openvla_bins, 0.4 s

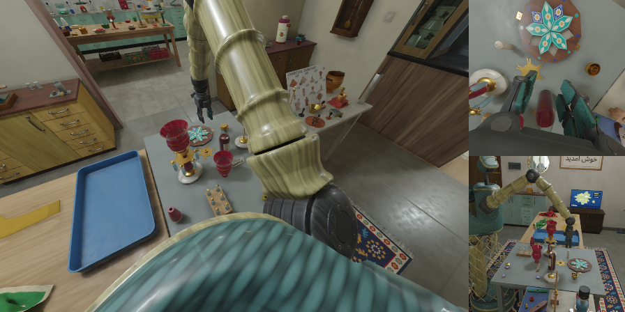R -178 -239 968, 0 65 76, 79 -47 40, 47. Base. Head -48 49. Camera 816, 0 -65 -76

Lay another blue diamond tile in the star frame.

185 133 76 128 117 115 107 128 128 128 128 128
